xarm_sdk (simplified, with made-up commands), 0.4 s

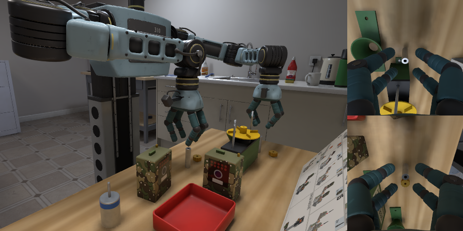R 392 -136 99, 0 0 -100, -100 1 0, 29, tips 19 -23 131, 19 23 131, -19 21 130, -19 -21 130. L 519 151 104, 1 0 -100, 100 0 1, 30, tips 18 23 131, 19 -23 131, -19 -21 131, -19 21 130. Base. Camera 693 -576 298, -60 76 -25, 78 62 2
right.set_servo_cartesian([391.6, -135.7, 99.3, -179.8, 0.2, -90.4])
right.set_gripper_position(224)
right.move_thumb(18.6, -22.7, 130.9)
right.move_index(18.6, 23.0, 131.2)
right.move_middle(-18.6, 20.5, 130.2)
right.move_ring(-18.6, -20.7, 130.4)
left.set_servo_cartesian([518.5, 151.3, 103.9, 179.7, 0.1, 89.8])
left.set_gripper_position(226)
left.move_thumb(18.5, 22.9, 131.1)
left.move_index(18.6, -23.0, 131.2)
left.move_middle(-18.6, -20.5, 130.6)
left.move_ring(-18.6, 20.7, 130.5)
base.move(0.0, 0.0, 0.0)

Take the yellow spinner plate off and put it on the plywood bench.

right.set_servo_cartesian([411.9, -113.9, 187.0, -180.1, 0.1, -90.3])
right.set_gripper_position(226)
right.move_thumb(18.6, -23.5, 130.9)
right.move_index(18.6, 23.9, 131.2)
right.move_middle(-18.6, 22.8, 131.5)
right.move_ring(-18.6, -22.0, 130.8)
left.set_servo_cartesian([518.6, 151.3, 120.3, 180.0, 0.1, 89.7])
left.set_gripper_position(228)
left.move_thumb(18.5, 23.8, 131.1)
left.move_index(18.6, -23.1, 131.2)
left.move_middle(-18.6, -23.4, 130.8)
left.move_ring(-18.6, 23.4, 130.6)
base.move(-0.1, -0.1, 0.0)
